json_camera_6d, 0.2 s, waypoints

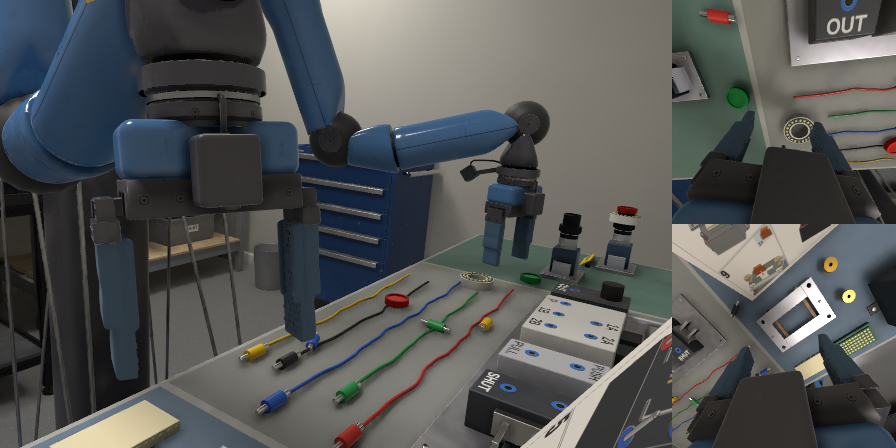R -70 65 295, 3 99 11, -88 8 -47, 94. L 297 53 861, -7 97 21, -77 8 -63, 80. Base. Camera 273, 7 -98 -21
{"right": {"position": [-0.070, 0.065, 0.295], "rotation": [0.477, 0.085, -0.875, -0.879, 0.083, -0.470], "gripper": 0.094}, "left": {"position": [0.297, 0.053, 0.861], "rotation": [0.631, 0.206, -0.748, -0.773, 0.084, -0.628], "gripper": 0.080}, "base": [0.000, 0.000, 0.000]}

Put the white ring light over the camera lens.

{"right": {"position": [-0.070, 0.065, 0.295], "rotation": [0.476, 0.085, -0.875, -0.879, 0.084, -0.470], "gripper": 0.094}, "left": {"position": [0.261, 0.066, 0.865], "rotation": [0.882, 0.158, -0.443, -0.466, 0.159, -0.871], "gripper": 0.080}, "base": [0.000, 0.000, 0.000]}
